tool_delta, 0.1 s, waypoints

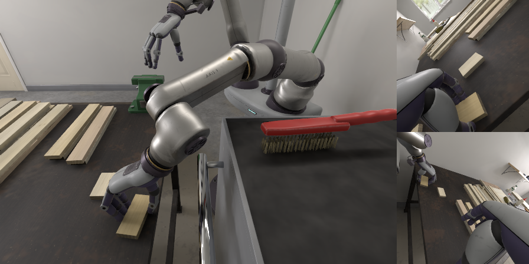R -112 188 749, 0 100 0, -71 0 -70, 106, tips 16 -12 136, 28 115 137, 5 116 138, -18 116 134. L -144 412 302, -1 100 -9, 100 0 -7, 41, tips 16 -20 136, 25 -77 137, 6 -79 136, -15 -82 134. Camera 1214, 0 55 83, 100 0 0

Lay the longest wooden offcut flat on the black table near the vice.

R500500500 L500500502501500501485t502489498i499511498m500504501r501508500
